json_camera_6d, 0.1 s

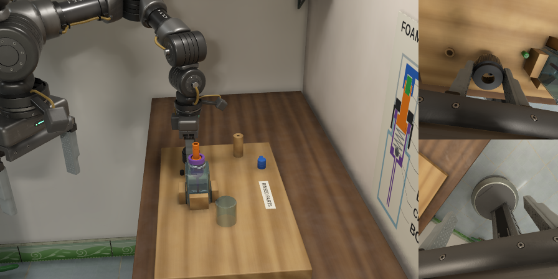R -244 66 725, 3 88 47, -52 42 -74, 110. L -48 36 1311, 3 88 47, -2 47 -88, 46. Base. Camera 738, -3 -88 -47
{"right": {"position": [-0.244, 0.066, 0.725], "rotation": [0.852, 0.225, -0.472, -0.522, 0.415, -0.745], "gripper": 0.110}, "left": {"position": [-0.048, 0.036, 1.311], "rotation": [0.999, -0.020, -0.032, -0.019, 0.471, -0.882], "gripper": 0.046}, "base": [0.000, 0.000, 0.000]}

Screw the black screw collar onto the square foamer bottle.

{"right": {"position": [-0.244, 0.066, 0.725], "rotation": [0.852, 0.224, -0.472, -0.522, 0.416, -0.745], "gripper": 0.110}, "left": {"position": [-0.047, -0.003, 1.269], "rotation": [0.984, 0.062, -0.165, -0.175, 0.469, -0.866], "gripper": 0.038}, "base": [0.000, 0.000, 0.000]}
